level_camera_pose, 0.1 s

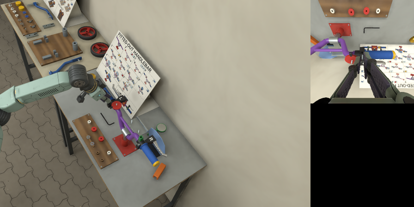R -86 1011 803, 41 87 28, -57 0 82, 8. Base. Camera 1263, 11 78 62, 99 -14 0
R479753451541587528443500582008 B500500500

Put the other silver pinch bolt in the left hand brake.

R478753451541587528443500582000
